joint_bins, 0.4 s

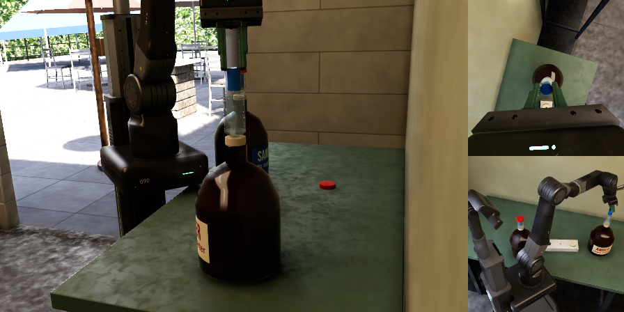R joints -9 26 72 -11 67 -142, 622 -14 1140, 29 -14 -95, -43 -90 0, 24. Torso joints 446. Camera 1381 -406 1204, -86 44 -27, 46 89 -4

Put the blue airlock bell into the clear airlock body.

128 131 140 127 113 131 1 128
